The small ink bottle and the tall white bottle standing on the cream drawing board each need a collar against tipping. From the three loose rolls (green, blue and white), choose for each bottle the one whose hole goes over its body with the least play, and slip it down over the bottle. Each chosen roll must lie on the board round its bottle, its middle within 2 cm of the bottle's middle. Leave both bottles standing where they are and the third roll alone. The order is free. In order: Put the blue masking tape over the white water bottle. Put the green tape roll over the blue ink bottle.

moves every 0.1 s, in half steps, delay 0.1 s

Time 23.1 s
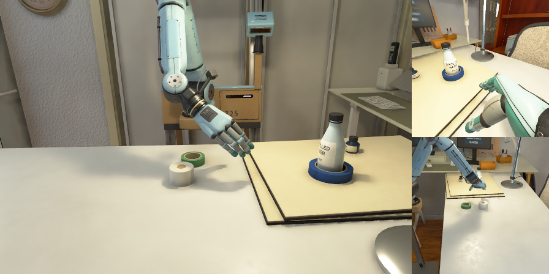C520 R517577446554582520543493410088t515496625i521599626m504600625r488601621l472602604e472468524

R377520572494522527500t500509501i500498500m500498500
R382520571495520526500t500509501i500497501
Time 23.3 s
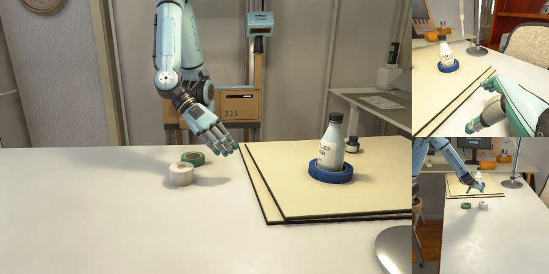C520 R507579452549586515538495408090t515496625i521601626m504601626r488601621l472601604e472466530

R386520568495520526500t499494499i500500499m500501500
R401518559495516522500
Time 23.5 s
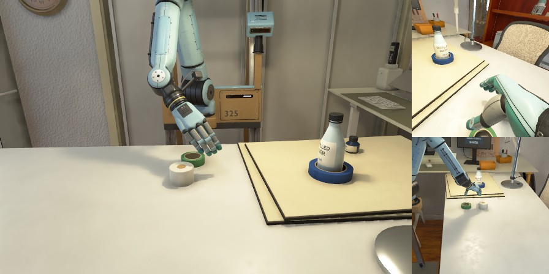C520 R497581457544589511532495405082t516502626i521600626m504599625r488601621l473599605e473464536

R425514547498512518500i500503499
R452508530498508512500t500497499i500505498
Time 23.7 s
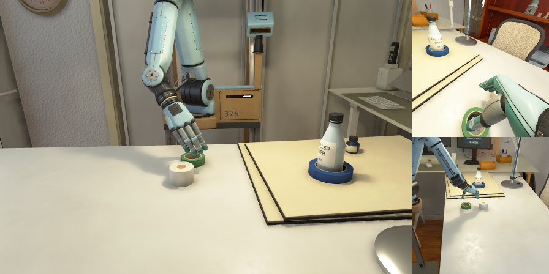C520 R488582462539592507528496404088t515496625i521597627m504600626r488601621l473599605e473462540

R474504517i500504499
Ri500504499
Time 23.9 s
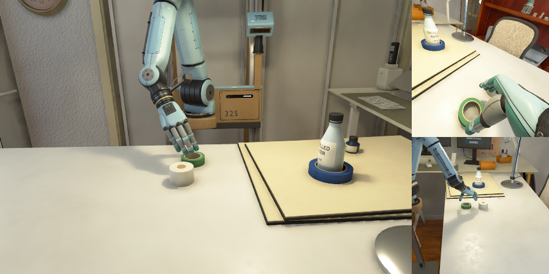C520 R483583465535593506525496403091t514494625i521599626m504600625r488601621l473599605e473462542

hold
hold
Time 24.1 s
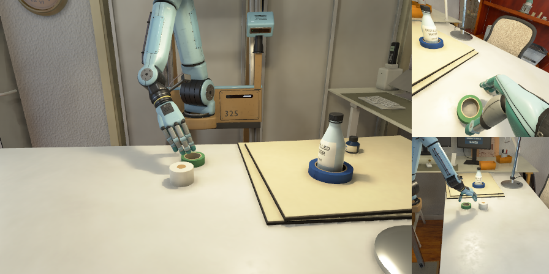C520 R482584465534594505524496403092t515493624i521601626m504600625r488601621l473599605e473461542

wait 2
R502498502
R504500503
hold
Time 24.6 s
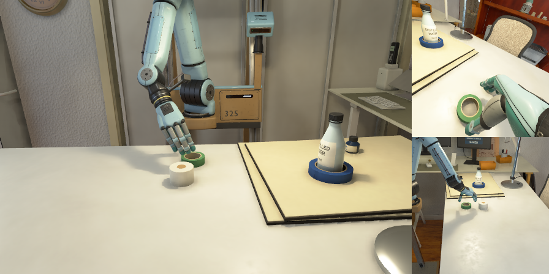C520 R481584465534594505524497403093t515493624i521603625m504600625r488601621l473599605e473461543

hold
R502498500
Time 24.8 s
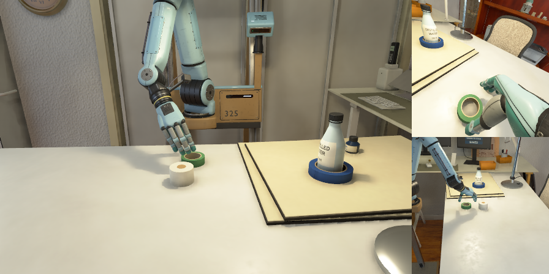C520 R482584465534594505525497403093t515493624i521603625m504600625r488601621l473599605e473461542

hold
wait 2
R508516503
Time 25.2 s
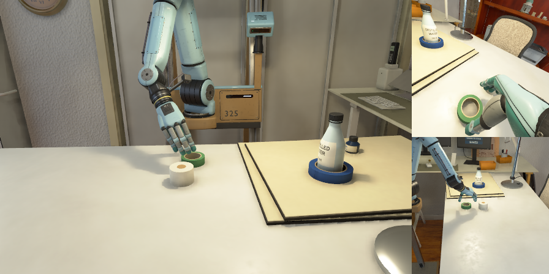C520 R482584465534594505525497403093t515493624i521603625m504600625r488601621l473599605e473461542

R515536506
R519552507
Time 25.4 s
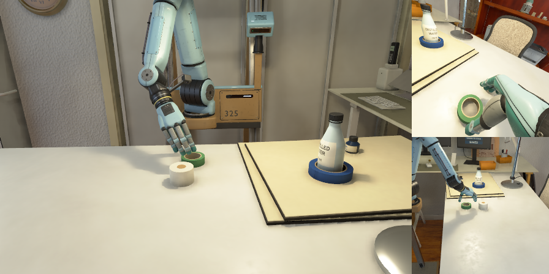C520 R482585465534594505525496403094t515493624i521603625m504600625r488601621l473599605e473462542

R517556506
R514552504
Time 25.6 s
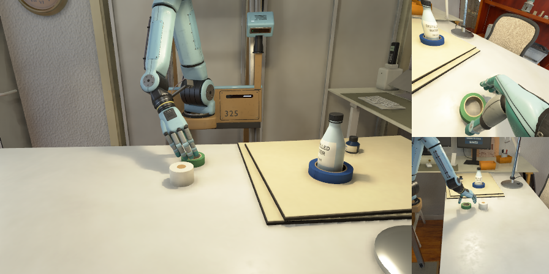C520 R484589466534594505525497403094t515493624i521603625m504600625r488601621l473599605e471463539

R510546503
R504530503
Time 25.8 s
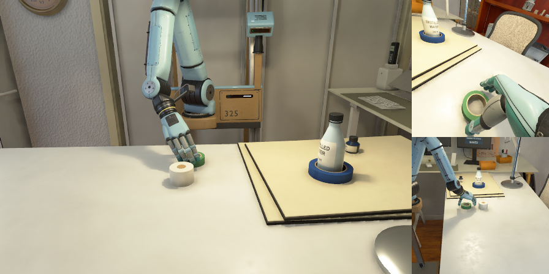C520 R485594466534594505525497403094t515493624i521603625m504600625r488601621l473599605e469464535

hold
hold
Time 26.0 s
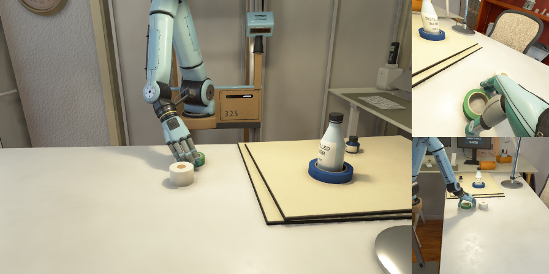C520 R485596466534594505525497403094t515493624i521603625m504600625r488601621l473599605e468466532

hold
hold
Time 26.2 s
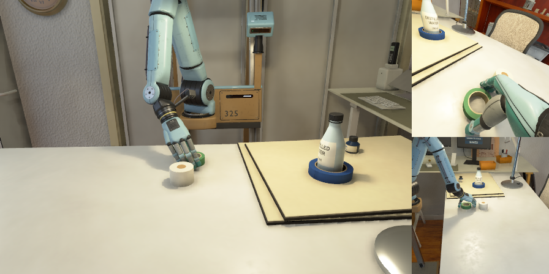C520 R485597466534594505525497403094t515493624i521603625m504600625r488601621l473599605e467466531

Rt500503500m500499500r500497500l500498501
R502498502t500506500i500496500m500495500r500494500l500495502
Rt500509500i500493500m500492500r500491500l500492503
Rt500510500i500491500m500490500r500490500l500491503
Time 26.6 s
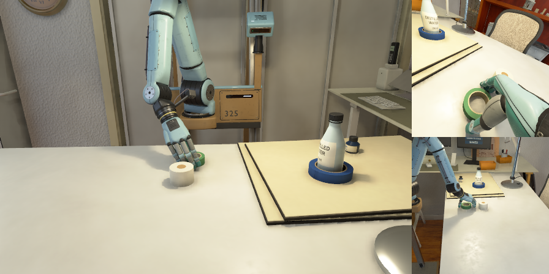C520 R485597466534594505524497403089t515496624i521601626m504599625r488598621l473596606e467466531

Rt500511500i500490500m500489500r500494500l500493502
Rt500506500i500490500m500495500r500494500
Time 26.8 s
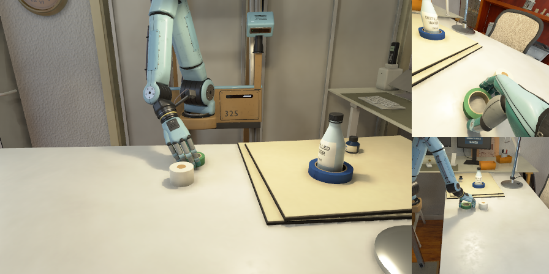C520 R485597466534594505524497403077t515502624i521595625m504592625r488591621l473590609e467466532

Rt500503500i500501500m500500499r500498500l500501500
Rt500509500i500500501m500499499
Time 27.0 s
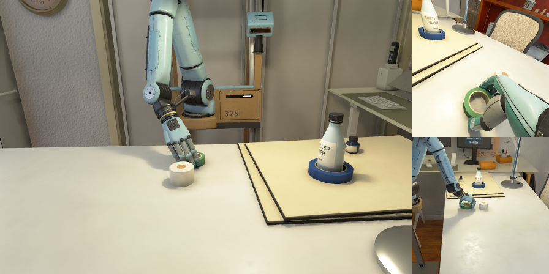C520 R485597466534594505525496403071t515504624i521590625m504590626r488588621l473587609e467466532

Rt501515500i500497501m500497500
Rt501515500i500493500m500495500
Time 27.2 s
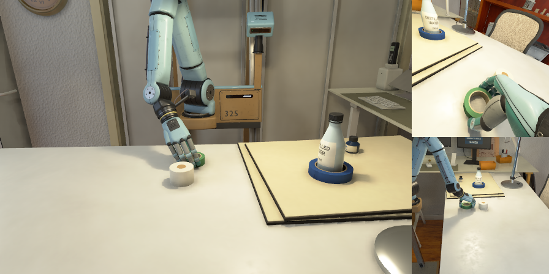C520 R485597466534594505525496403071t515505624i521592626m504591625r488587621l473589609e467466532

Ri500492500m500493500
Ri500492500m500492499r500499500l500499500
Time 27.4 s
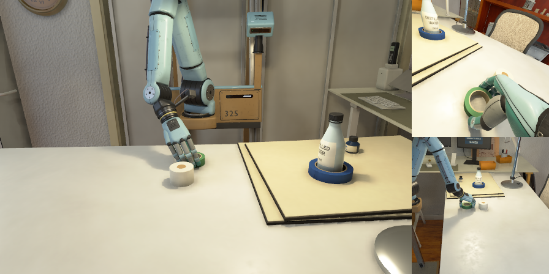C520 R485597466534594505525497403069t515507624i521592626m504592625r488587621l473589609e467466531

Rm500492500
hold
hold
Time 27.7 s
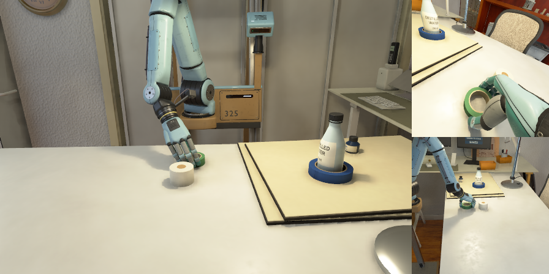C520 R485597466534594505525497403069t515507624i521591625m504591625r488586621l473588609e467466532

R502480500
R506458501
